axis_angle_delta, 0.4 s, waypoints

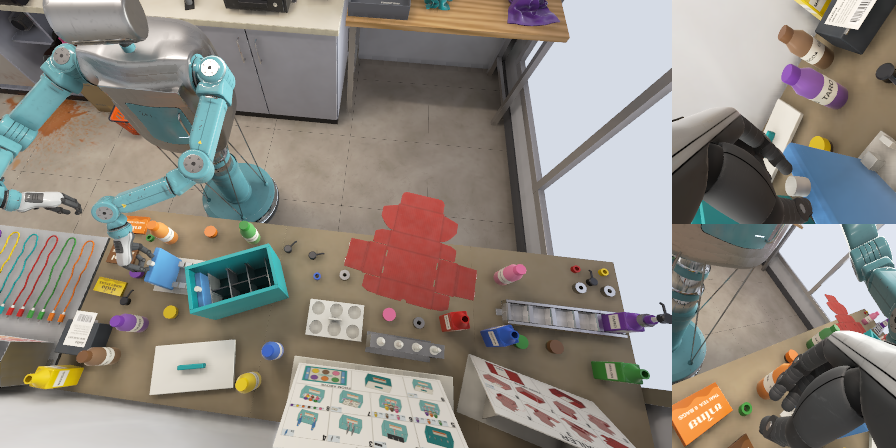R 501 -220 262, -1 1 -100, -38 93 1, 16, tips 15 31 124, 21 62 125, 4 62 125. L 628 56 192, -1 33 -95, -100 0 1, 16, tips 15 -25 124, 15 -69 126, 7 -43 74. Base. Camera 824 732 1205, -37 -6 -93, -12 99 -1

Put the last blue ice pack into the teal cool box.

right position: 0.0 0.0 0.1; rotation: 0.93 0.37 -0.02 0.8; gripper: 1.7; thumb: 0.0 0.0 -0.1; index: 0.0 0.0 0.0; middle: 0.0 0.0 0.0
left position: 0.0 0.0 -0.4; rotation: -0.09 -0.13 -0.99 1.0; gripper: 1.0; thumb: 0.0 -0.4 0.0; index: 0.0 0.6 0.0; middle: 0.0 -0.1 0.0
base: 0.0 0.0 0.0
